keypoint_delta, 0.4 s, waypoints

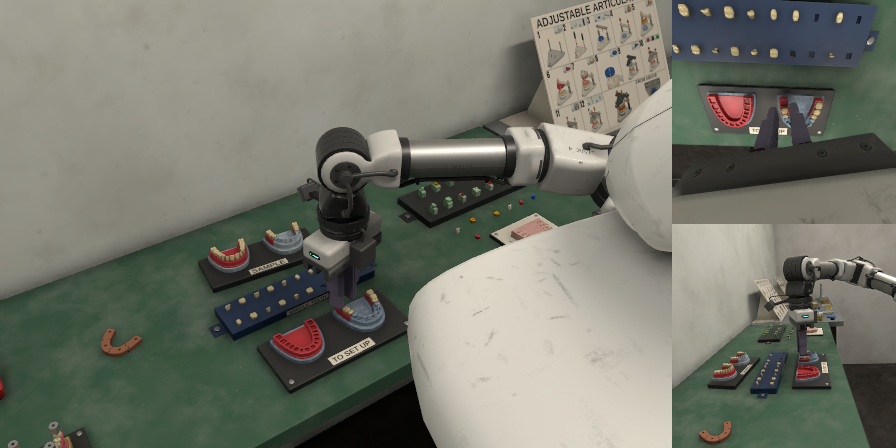R 4 634 684, 0 100 0, 66 0 75, 16. Base. Camera 689, -1 60 80, 100 1 0

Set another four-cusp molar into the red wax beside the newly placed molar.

R482493515514499493487500508 B500500500
